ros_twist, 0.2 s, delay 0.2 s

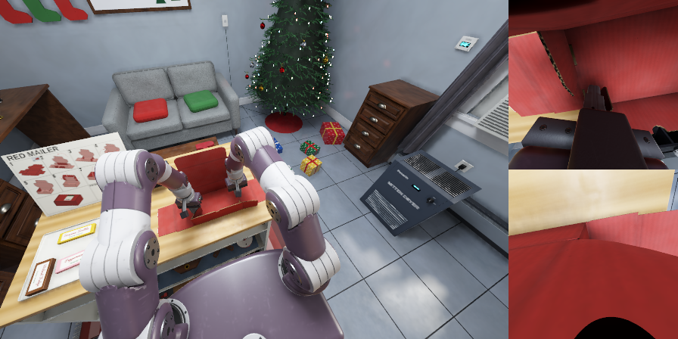R 482 -116 811, 1 0 -100, 3 -100 0, 6. L 446 93 821, -7 -5 -100, -34 -94 8, 0. Base. Head -21 49. Camera 12 -27 1546, 61 -23 -76, -36 -93 0

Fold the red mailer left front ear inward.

right_twist: {linear: {x: -0.001, y: -0.002, z: 0.000}, angular: {x: 0.00, y: 0.00, z: 0.00}}
right_gripper: {position: 0.006}
left_twist: {linear: {x: -0.012, y: -0.012, z: 0.001}, angular: {x: 0.03, y: -0.04, z: 0.04}}
left_gripper: {position: 0.000}
cmd_vel: {linear: {x: 0.000, y: 0.000}, angular: {z: 0.00}}
head: {pan: 0.00, tilt: 0.00}
